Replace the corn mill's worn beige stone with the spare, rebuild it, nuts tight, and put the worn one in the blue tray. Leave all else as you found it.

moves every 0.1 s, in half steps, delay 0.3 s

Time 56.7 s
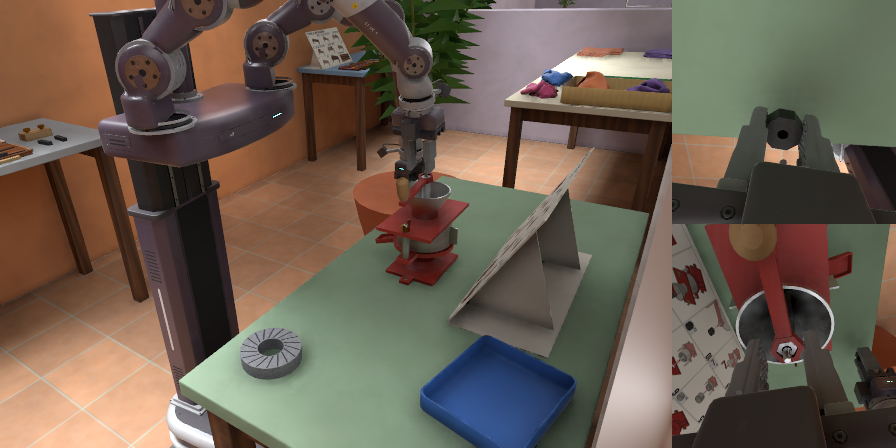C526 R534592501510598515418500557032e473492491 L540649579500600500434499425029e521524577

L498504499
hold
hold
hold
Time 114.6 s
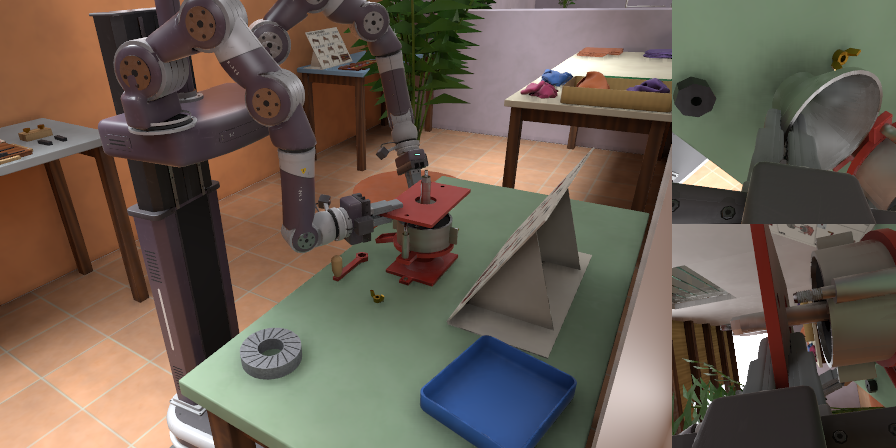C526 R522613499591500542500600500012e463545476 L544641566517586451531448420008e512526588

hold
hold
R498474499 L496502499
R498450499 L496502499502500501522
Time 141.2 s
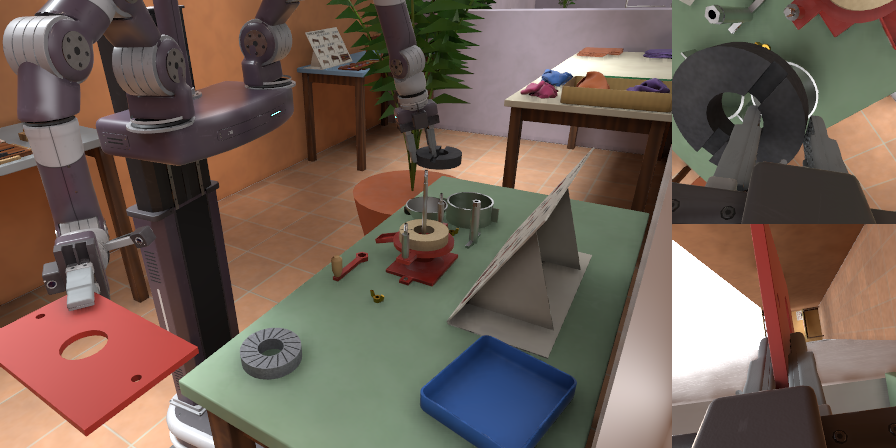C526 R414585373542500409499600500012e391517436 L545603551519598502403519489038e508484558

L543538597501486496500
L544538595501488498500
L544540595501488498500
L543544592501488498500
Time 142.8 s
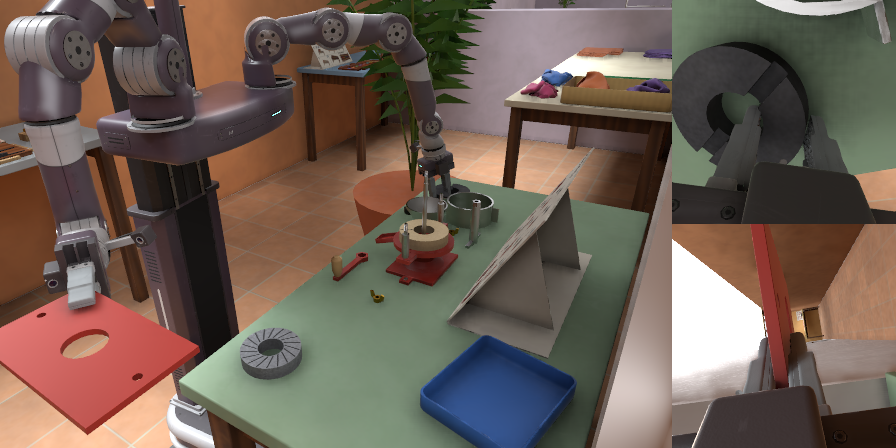C526 R414585374542500409499600499012e391517436 L566651600519598506408520466038e527532590

L501504503501500498510
L501504503501500498507
hold
hold
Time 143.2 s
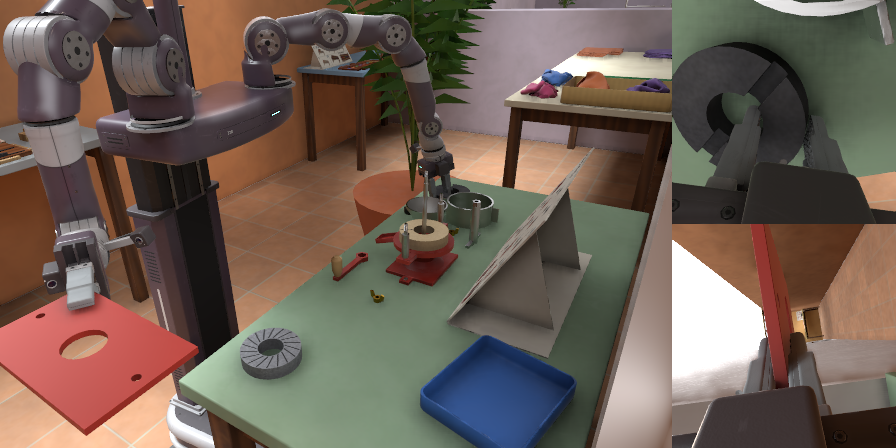C526 R414585373542500409499600499012e392517436 L566651600519598507408520466038e527532590

L499486504
L499464504
L497438497500502500500
L492416486
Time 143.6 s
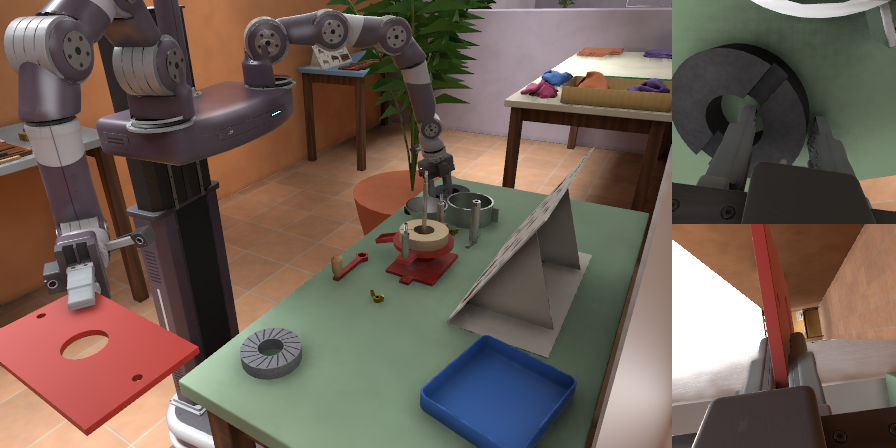C526 R414585373542500409499600499012e392517436 L566652600519598507408521466045e527531590

L484408469499504502500
L475414446499508502500
L466426430499510502500
L459436421499510502500
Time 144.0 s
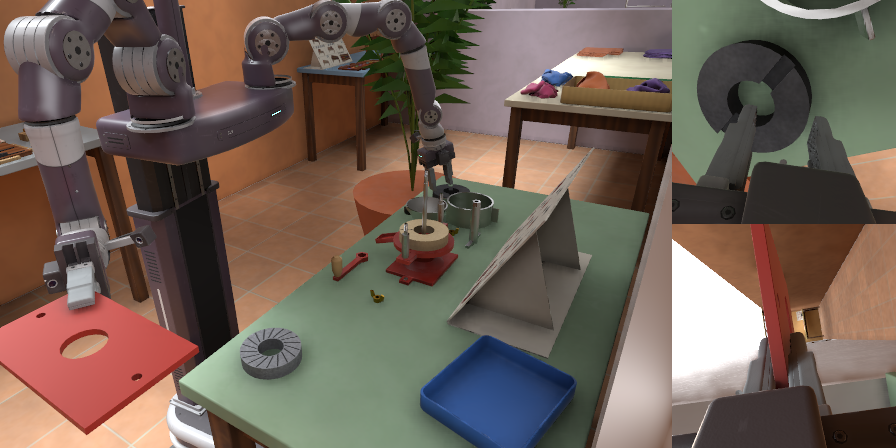C526 R414585374542500409499600499012e392517436 L565635597520598507408521467045e525515588

L458442417500512500500
L455444413500512500500
L454446415499512502500
L454444415499512502500
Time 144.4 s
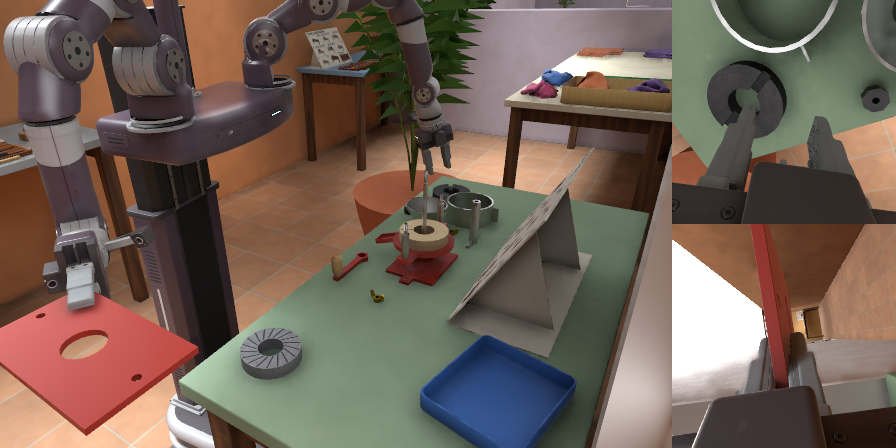C526 R414585373542500409499600499012e392517436 L559622583520598505406521474045e519500576

L455446418499512502500
L457446418497512501500
L457446418497512503500
L455446418499512504500
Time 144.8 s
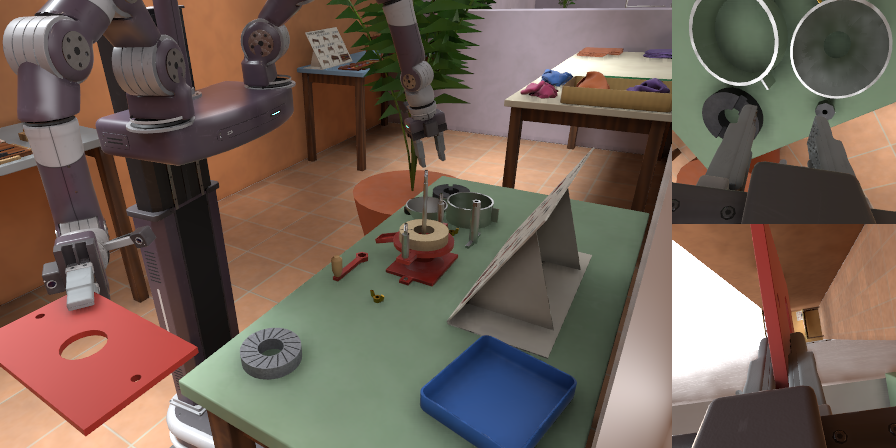C526 R414585373542500409499600499012e392517436 L551609565521598504404522482045e509488564

L456446416499512502500
L457446418499512502500
L455446418497512501500
L458444417497512501500
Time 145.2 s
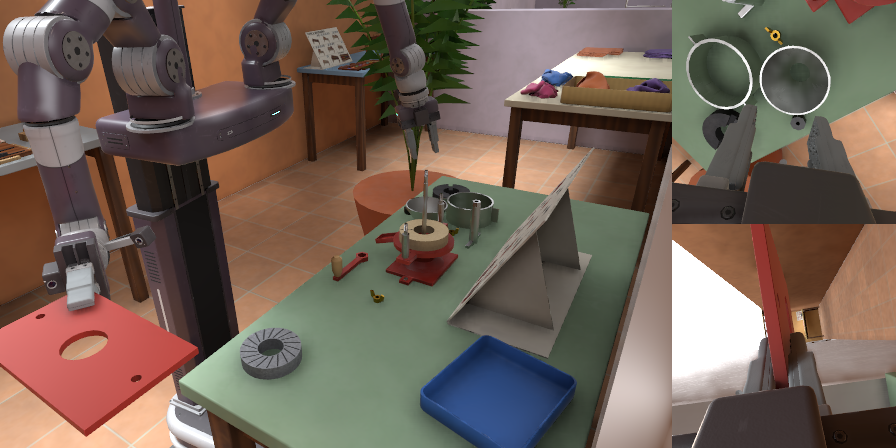C526 R414585373542500409499600500012e392517436 L542596545521598502403521491045e499478554

L459444415499512502500
L458450417499512502500
L458472417497512501500
L459510419497512501500
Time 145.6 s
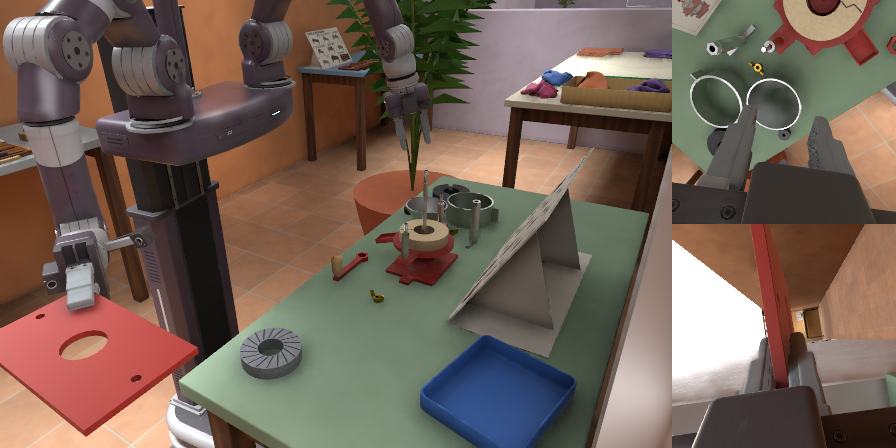C526 R414585373542500409499600499012e392517436 L534585529522598501402522499045e488470548

L468550437499510504500
L483584466
L493602489
L497608501
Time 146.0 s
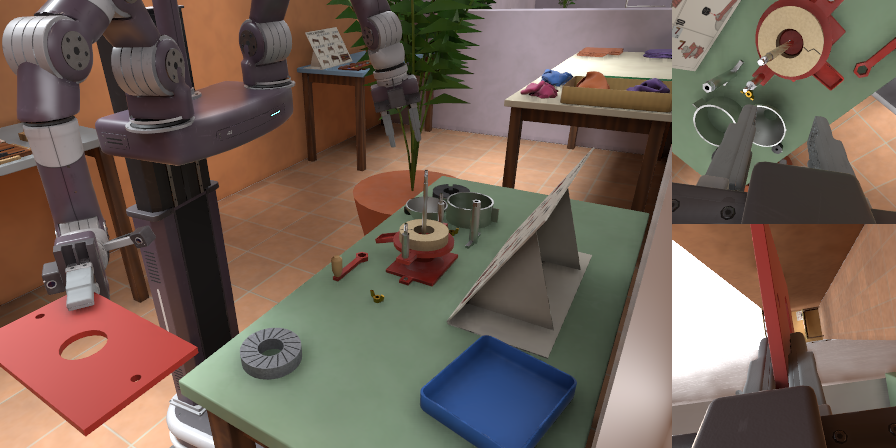C526 R414585373542500409499600499012e392517436 L526583511522598499403522507045e484472539

L499606504e535580464
L496606505
L497594503
L497572503
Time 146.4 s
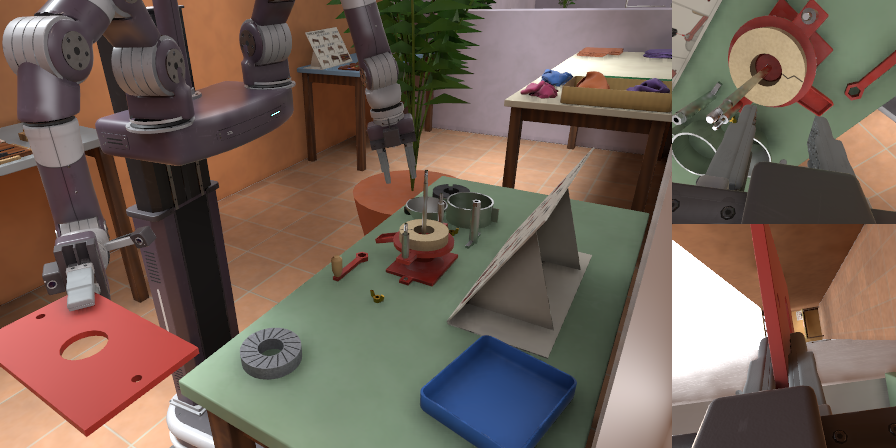C526 R414585373542500409499600500012e392517436 L525605508520598499402520508045e492488530

L499544504
L499518504
hold
hold
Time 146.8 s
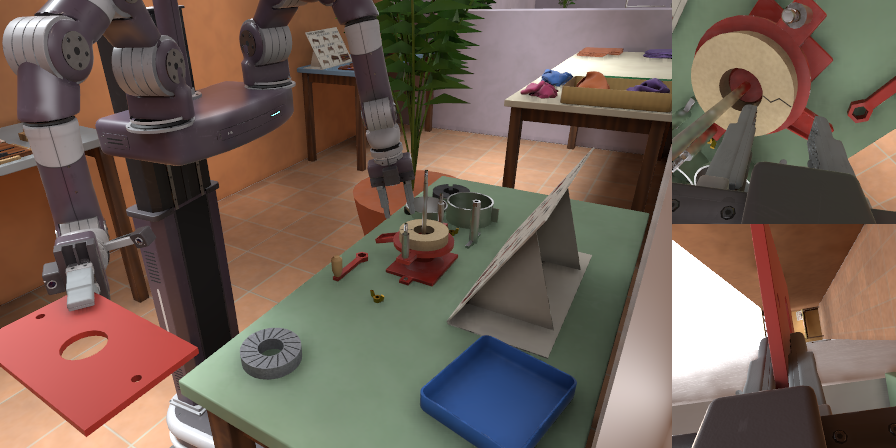C526 R414585373542500409499600500012e392517436 L525623508520598498402520508045e495503527

L508510501
L517520500501500498500
L519528501
L515530501
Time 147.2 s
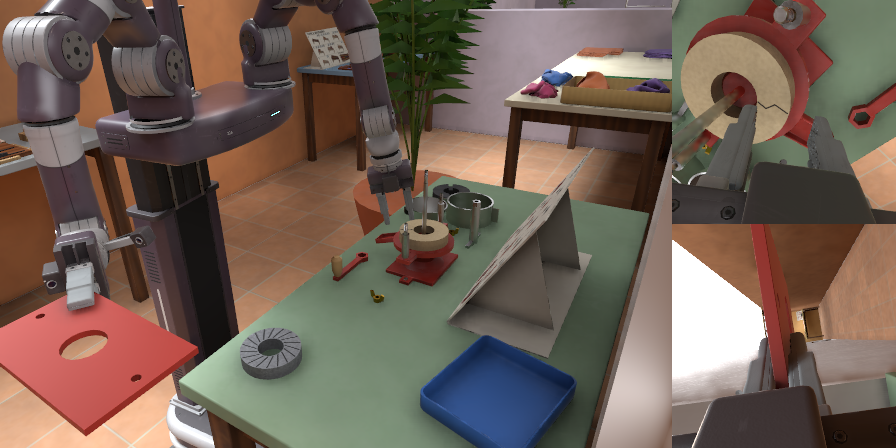C526 R414585373542500409499600499012e392517436 L525624508520598498402520508045e495504527

L508530501
L503524503
L499512504
hold
